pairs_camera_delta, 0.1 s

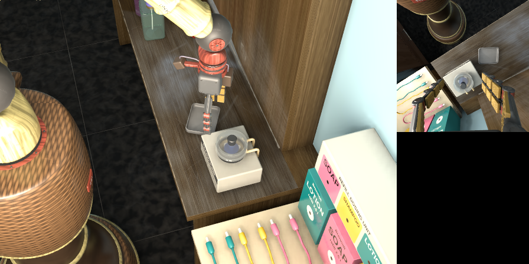R 35 -49 1398, 1 60 80, 22 -78 59, 100. Base. Camera 1319, -1 -60 -80

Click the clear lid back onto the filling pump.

done
